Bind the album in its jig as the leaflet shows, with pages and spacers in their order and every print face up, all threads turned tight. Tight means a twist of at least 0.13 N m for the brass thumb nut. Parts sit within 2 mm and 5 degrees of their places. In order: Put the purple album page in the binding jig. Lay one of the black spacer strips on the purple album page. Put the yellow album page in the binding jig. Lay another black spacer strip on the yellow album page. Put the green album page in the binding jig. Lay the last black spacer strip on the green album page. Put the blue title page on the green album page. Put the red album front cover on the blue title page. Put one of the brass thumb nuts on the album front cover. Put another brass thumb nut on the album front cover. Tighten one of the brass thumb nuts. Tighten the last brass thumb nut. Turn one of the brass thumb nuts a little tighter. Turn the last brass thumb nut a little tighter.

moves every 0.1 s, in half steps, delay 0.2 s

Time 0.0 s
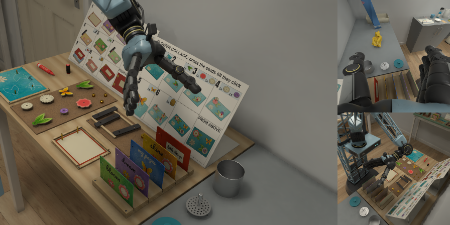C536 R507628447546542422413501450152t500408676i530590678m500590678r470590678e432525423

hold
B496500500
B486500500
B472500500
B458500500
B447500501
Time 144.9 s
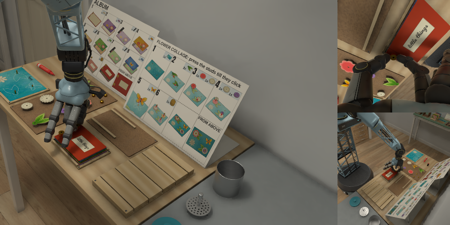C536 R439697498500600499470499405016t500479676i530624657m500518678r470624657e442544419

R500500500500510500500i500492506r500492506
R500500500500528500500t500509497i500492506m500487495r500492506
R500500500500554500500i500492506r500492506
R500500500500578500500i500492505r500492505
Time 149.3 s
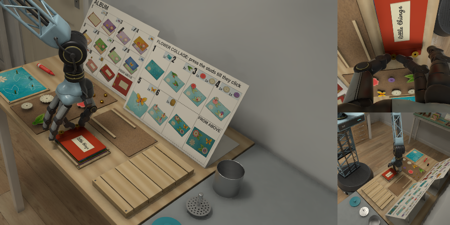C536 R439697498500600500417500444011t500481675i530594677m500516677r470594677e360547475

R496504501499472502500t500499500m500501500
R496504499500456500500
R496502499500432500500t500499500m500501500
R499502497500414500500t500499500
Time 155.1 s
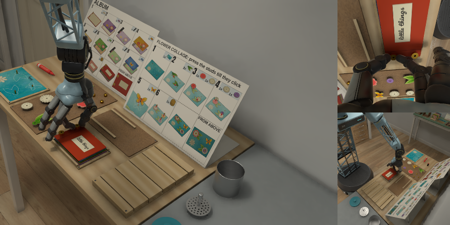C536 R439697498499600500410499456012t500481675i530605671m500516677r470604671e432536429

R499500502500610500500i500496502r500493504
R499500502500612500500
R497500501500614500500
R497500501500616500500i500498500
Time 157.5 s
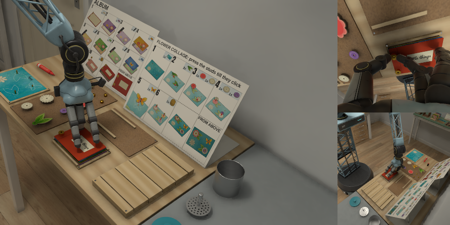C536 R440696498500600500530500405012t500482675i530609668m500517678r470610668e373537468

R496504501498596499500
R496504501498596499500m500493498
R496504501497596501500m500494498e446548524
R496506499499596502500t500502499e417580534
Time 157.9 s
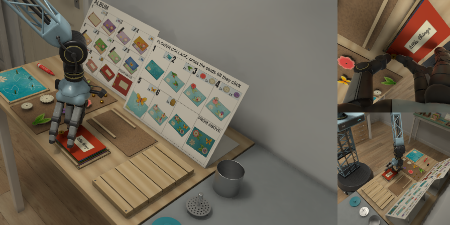C536 R439697498500600499470499405011t500482675i530610668m500516677r470610668e367541472

R496506499500586500500e402598535
R496504501500552500500e438570522
Rm500496499
R501504496499502502500
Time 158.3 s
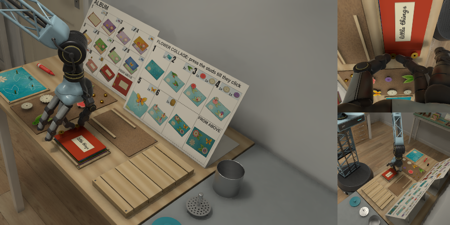C536 R438696499499600500418499443010t500480675i530610668m500514677r470610668e349557478

Rt500504499
Rm500496499
hold
R499504496500496500500t500501500m500498500
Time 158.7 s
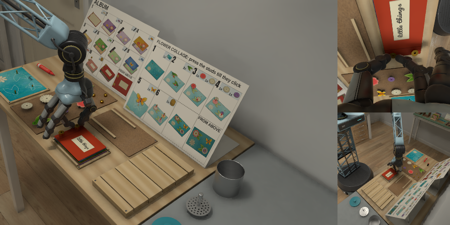C536 R438696499499600500417499444009t500481675i530610668m500514677r470610668e349558478

R499506497500492500500t500499500m500500499
R499506496498480499500m500501500
R499504496497462501500t500499500
R499504496499440502500t500498500m500501500e530468491
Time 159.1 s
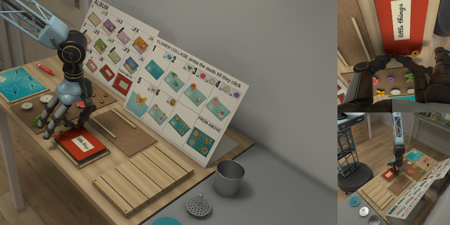C536 R439697499499600500420499440011t500480675i530610668m500515677r470610668e349557478

R502504494500420500500t500498500m500502500e573428476
R501500496502408501500t500495500m500504500e588418468
R503496499502404501500m500504500
R500498500500404500500m500503500
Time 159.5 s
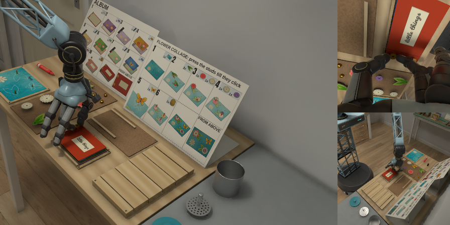C536 R439697498499600499460499409017t500478675i530610668m500518677r470610668e361546474

R497498501500404500500t500499500i500505497m500503500r500505497
R500500500500404500500i500510493m500503501r500510493
R503498499502402501500i500511492r500511492
R500500500502400501500i500509493r500509493
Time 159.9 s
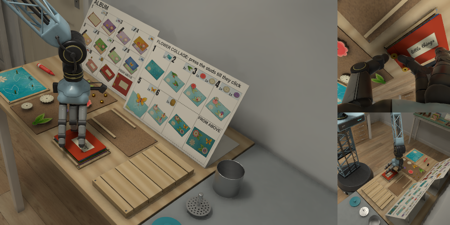C536 R439697498500600499518499402023t500475675i530612667m500521677r470612667e366541472

R500498500502398501500i500506495r500506495
R500498500500394500500r500504497
R501500498500392500500i500502498
R500500500502392501500
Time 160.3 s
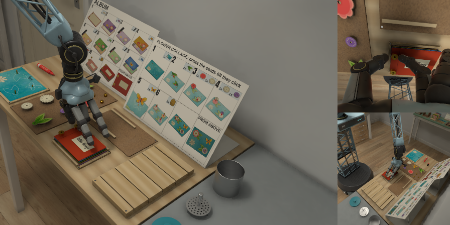C536 R439697498501600499584499446024t500475675i530623658m500522678r470623658e377534466

R501500498502390501500i500501499m500501500r500500499
R502498501502388501500i500501499
R500498500502388501500r500501499
R500500500500386500500
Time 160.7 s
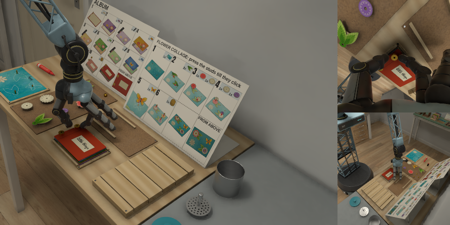C536 R439697498501600500599499511025t500475675i530624658m500523678r470623658e385531462

R500500500500384500500
R500498500502382501500
R500498500501382503500
R501500498499382502500
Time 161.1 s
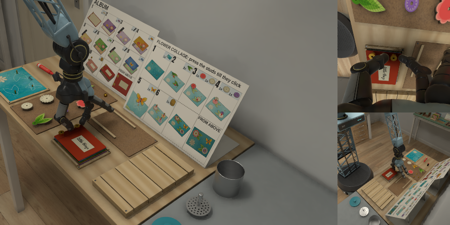C536 R439697499501600501551498586025t500475675i530624657m500523678r470625656e399528453

R500500500500382500500
R500500500502382501500e546502469
R501500498502384501500
R501500498500384500500
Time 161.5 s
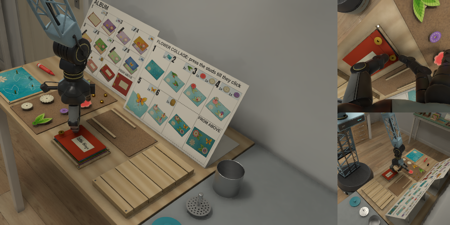C536 R438697499500600501470499595025t500475675i530625657m500523678r470625657e409528446

R501500498500382500500
R500498500502382501500
R501500498501386503500
R501500498500388500500
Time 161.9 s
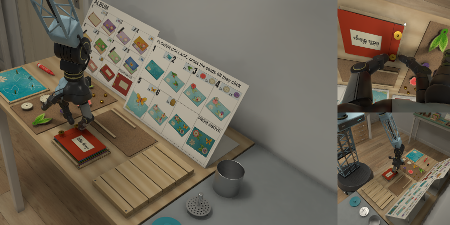C536 R438697499499600501409499541025t500475675i530625657m500523678r470625657e419529439

R501502498500388500500
R500500500500388500500
R503502499500390500500
R502502501502392501500
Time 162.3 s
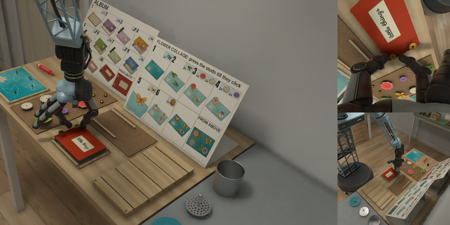C536 R438697498499600499407499463025t500475675i530625657m500523678r470625657e428533432

R500502500501396503500
R501500498500400500500
R501502498500430500500
R499500502500468500500
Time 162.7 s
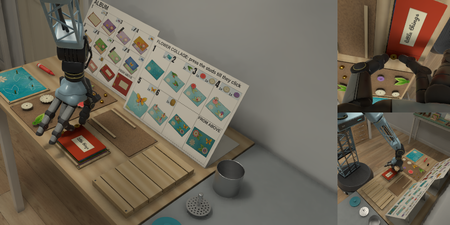C536 R439697498499600499457499410025t500475675i530625657m500523678r470625657e436538425

hold
hold
Rm500499500
Rt500503500m500496500
Rm500495500
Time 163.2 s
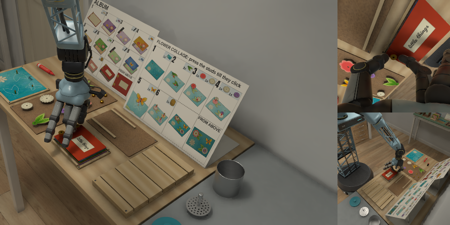C536 R439697498499600499470499405025t500475675i530625657m500523678r470625657e437539424

Rt500504500m500495500
Rt500504501m500496500
hold
Rt500499500m500498499
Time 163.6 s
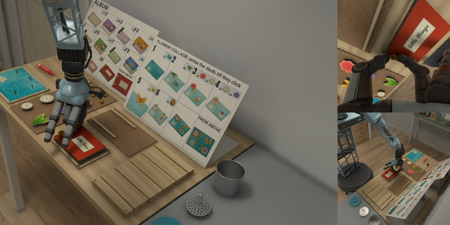C536 R439697498499600499470499405017t500478675i530625657m500519678r470625657e437539424

Rt500503498i500496503m500492497r500496503
Rt500506497i500493506m500487495r500493506
Rt500508497i500493506m500486495r500493506
R500500500500502500500t500508497i500492506r500492506
R500500500500516500500i500492506m500487495r500492506
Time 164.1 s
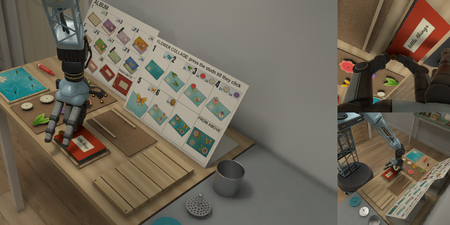C536 R439697498499600499470499405013t500480675i530619661m500516677r470620661e437539424

R500500500500536500500i500492506r500492506
R500500500500564500500i500492505r500492505
R499500502500588500500i500492505r500492505
R499500502500602500500i500492505r500492505
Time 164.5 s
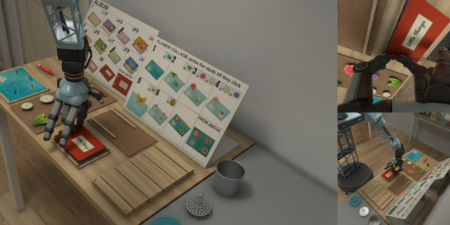C536 R439697498499600499448499415012t500480675i530610668m500515677r470610668e435538426

R497500501500606500500i500492505r500492505
R497500501500608500500t500506498i500493504m500490496r500492504
R499500502498612499500t500505499i500496502m500492498r500496502
R499500502498614499500t500503499i500502499m500496499r500502499
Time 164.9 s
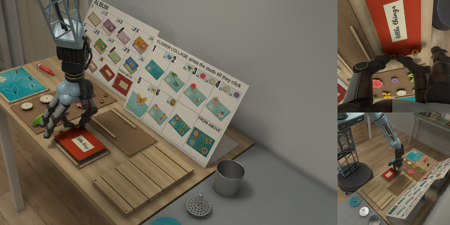C536 R438697498498600500404498472012t500480675i530601674m500515677r470601674e428533432

R498500499498616499500i500506496r500507496
R498500499500618500500t500504499i500508495r500508495
R498502499500620500500i500507496r500507496
R499502502500620500500t500504499i500505497m500496499r500505497
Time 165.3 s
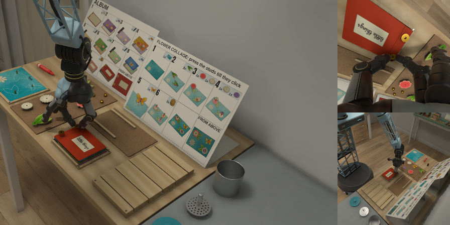C536 R439697499499600501414498552011t500480675i530604672m500514677r470604672e419530439

R497502501497618501500i500503498
R497502501497618501500i500502499
R498502499498618499500r500501499e443498540
R498502499498620499500
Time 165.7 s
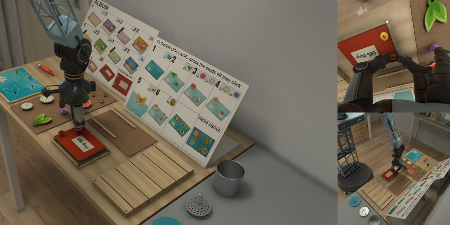C536 R439697499499600501482498598011t500480675i530609669m500514677r470609669e409528447

R496502501500620500500
R498502499500618500500t500504499
R498502499498618499500
R496504501497618501500m500495498
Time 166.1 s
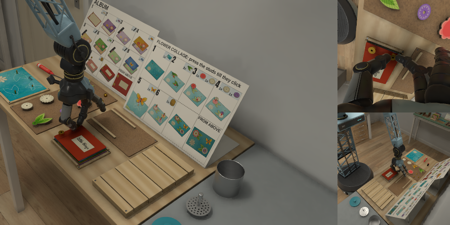C536 R439697499501600502562498579010t500481675i530610668m500514677r470610668e398528454

R496504501499616502500i500499500r500499501e439514537
R497504497500614500500r500498501
R497504497498612499500i500498501m500494498r500497502
R495504496497610501500i500497502
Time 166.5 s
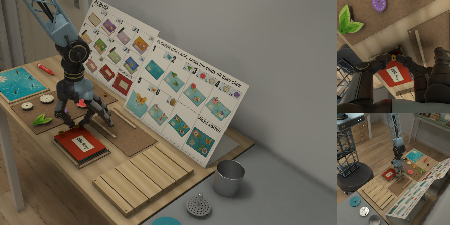C536 R439697499501600501600499508009t500482675i530609669m500515678r470609668e387531461

R495504496497606501500m500493498r500498501
R495504496497604501500t500501500i500497502r500498501
R492504497497602501500r500498501
R492504497497600501500
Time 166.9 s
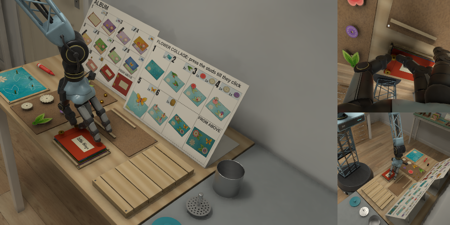C536 R440696499501600500577499437010t500483675i530606670m500516678r470606670e377535467

R492506497497598501500i500498501r500498501
R494506500499596502500i500498501r500498502
R493504502500596500500i500497501m500494498r500497502
R496504501498596499500t500499500i500499501r500499501e460530518
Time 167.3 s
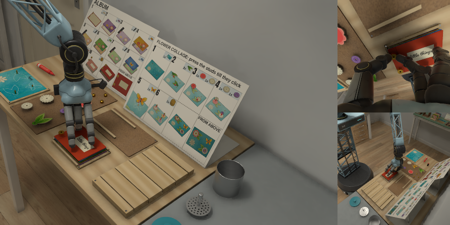C536 R439696498500600499518499402009t500483675i530604671m500516678r470605671e369540471

R496506501497596501500i500501500m500495498r500500499e451542522
R496506501499594502500i500503498m500496499r500503498e446552524
R496506501499594502500i500503498m500495499r500504498e425576530
R496506501497594501500t500502499i500501499m500494498r500502499e405602532
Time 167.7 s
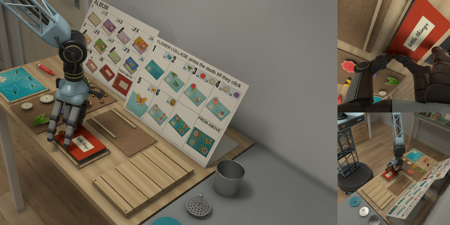C536 R439697498500600499459499409010t500482675i530604672m500515677r470603672e362544473

R497506501498568499500e423590523
R497504501500530500500t500503499i500499501r500498501
Ri500498501m500496499r500498501
hold
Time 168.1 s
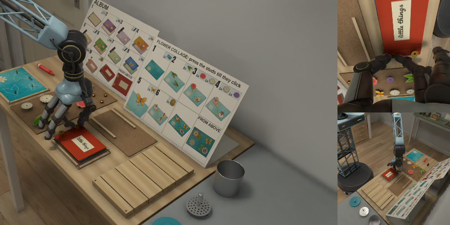C536 R438696499499600500417499444008t500482675i530606671m500513677r470606671e346562479

Ri500499500r500499500
Ri500501500m500497499r500501500
R499504497499494502500t500501500m500499500r500501500
R499506497500486500500t500499500m500501500
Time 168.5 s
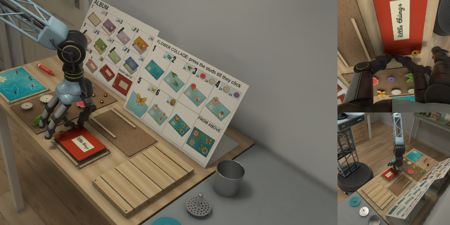C536 R438696499499600500417499444007t500482674i530604671m500513677r470604671e346562479

R499504497500470500500e502504501
R499504496500452500500t500498500m500501500
R501504496500430500500t500498500m500501500
R501504496500416500500t500495500m500504500
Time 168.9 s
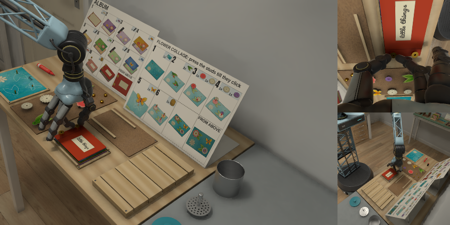C536 R438696499499600500428499430010t500481675i530605671m500514677r470605671e346561479

R501504496500410500500t500495500m500505500e542452489
R501502496500408500500t500497500m500505500e582416474
R503496499500406500500t500499500m500503500e603398462
R502494501500404500500i500503498m500502500r500503498
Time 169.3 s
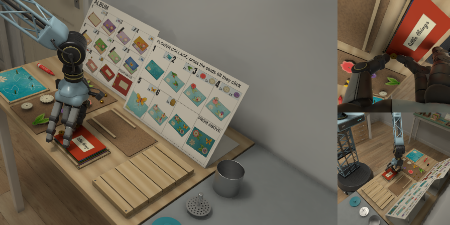C536 R439697498500600499474499404018t500477675i530605671m500519677r470605671e350557478

R499496504500404500500t500499501i500511492m500502501r500511492
R495500503500404500500i500514490r500515490
R500498500502402501500t500499501i500514489m500502501r500514490
R503498497502400501500i500509493
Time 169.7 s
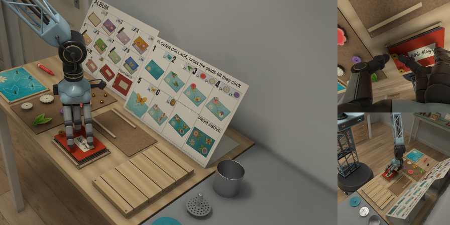C536 R439697499501600499540499408022t500476675i530611668m500521678r470611667e366542472

R503500499502400501500r500503497
R499500502500398500500t500499500i500503498r500503497
R500500500500396500500i500502498r500505496
R500498500502394501500r500505496
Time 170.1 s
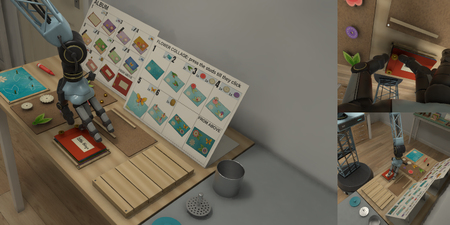C536 R439697499501600500594499465024t500475676i530623658m500523678r470620661e377535466

R501500498502392501500i500501499r500505496
R501500498502388501500r500501499
R500500500500386500500
R500498500500384500500
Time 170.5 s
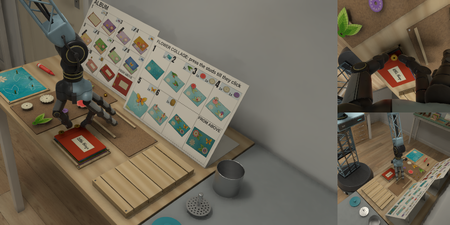C536 R439697499501600501591498540025t500475676i530625657m500523678r470624657e388530460

R500500500500382500500
R500498500502382501500
R500498500501382503500
R500498500499382502500e549498468
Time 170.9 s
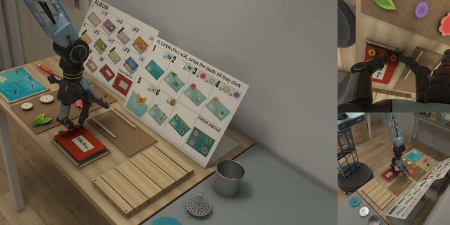C536 R439697499501600501541498591025t500475676i530625657m500523678r470624657e396528455

R501502498500382500500
R498504499502382501500
R501502498502382501500
R503500499500382500500
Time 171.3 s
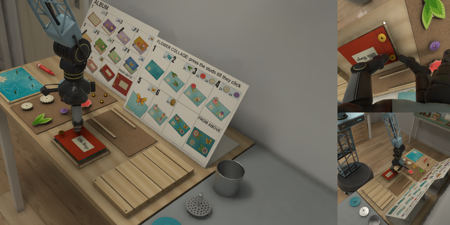C536 R438697499499600501450499587025t500475676i530625657m500523678r470624657e409528447

R500500500500406500500
R498500499500452500500
hold
R500500500
